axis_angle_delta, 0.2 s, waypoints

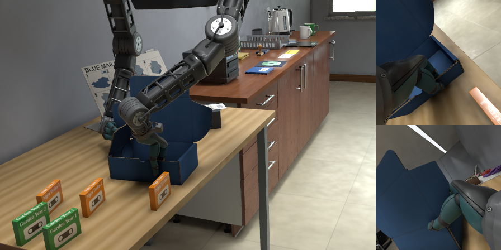R 287 -117 104, 39 91 -15, 85 -29 45, 51, tips 15 1 125, 15 91 125, 6 44 75, -10 40 67. L 424 28 43, 14 -4 -99, 98 -17 14, 0, tips 16 -38 124, 22 -50 126, 5 -49 124, -12 -46 121. Base. Camera 1730 561 644, -90 -29 -31, -29 96 -7

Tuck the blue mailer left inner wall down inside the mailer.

right position: 0.3 1.6 -1.0; rotation: 0.26 0.89 0.38 5.3; thumb: 0.0 0.0 0.0; index: 0.1 0.0 0.1; middle: 0.0 0.0 0.0; ring: 0.0 0.0 0.0
left position: 0.0 0.1 -0.7; rotation: 0.24 -0.78 0.58 0.5; thumb: 0.4 -3.9 -2.2; index: -0.4 2.5 -1.3; middle: 0.0 1.1 -0.6; ring: 0.1 0.5 -0.2
base: 0.0 0.0 0.0
